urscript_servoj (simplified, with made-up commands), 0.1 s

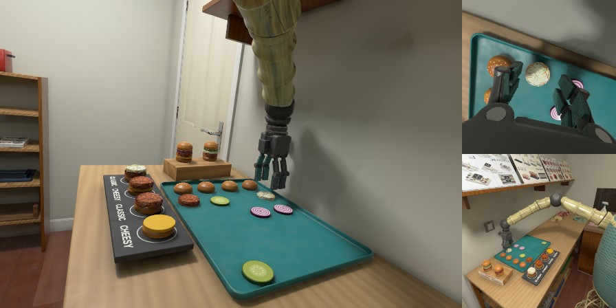R joints 111 6 43 64 -50 -62 42, 938 10 63, 5 0 -100, -3 -100 0, 69. Torso joints 673. Base. Camera 415 -539 285, 54 81 -21, 84 -53 14
servoj([1.9364, 0.0985, 0.7510, 1.1191, -0.8693, -1.0784, 0.7288])
rq_move(99)
set_torso([0.673])
set_base([0.000, 0.000, 0.0000])

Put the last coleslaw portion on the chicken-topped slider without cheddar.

servoj([1.9335, 0.0980, 0.7479, 1.1219, -0.8704, -1.0719, 0.7306])
rq_move(97)
set_base([0.000, 0.000, -0.0001])
